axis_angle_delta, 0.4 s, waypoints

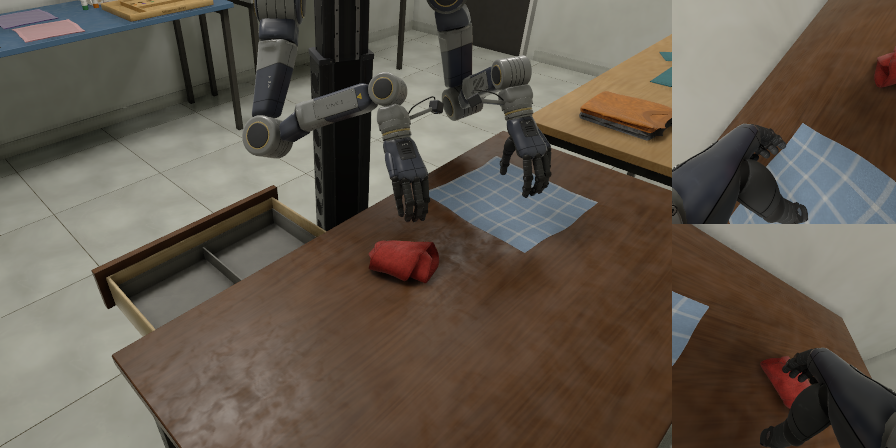R 467 -41 227, -1 0 -100, 100 0 -1, 80, tips 15 -1 125, 20 95 126, 4 94 126, -12 95 122, -27 94 107. L 463 222 227, -1 0 -100, -100 0 1, 80, tips 15 1 125, 21 -95 126, 4 -94 125, -13 -95 122, -27 -93 108. Base. Camera 1279 -464 835, -77 24 -59, 31 95 -1

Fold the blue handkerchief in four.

right position: 0.0 -0.1 0.0; rotation: 0.73 -0.67 -0.14 0.1; gripper: 8.1; thumb: 0.0 0.0 0.0; index: 0.0 0.0 0.0; middle: 0.0 0.0 0.0; little: 0.0 0.1 0.0
left position: -0.1 -0.1 0.0; rotation: 1.00 -0.06 -0.01 0.1; gripper: 8.0; thumb: 0.0 0.0 0.0; index: 0.0 0.0 0.0; middle: 0.0 0.0 0.1; ring: 0.0 0.0 -0.1; little: -0.1 -0.2 -0.1
base: -0.3 1.6 11.7
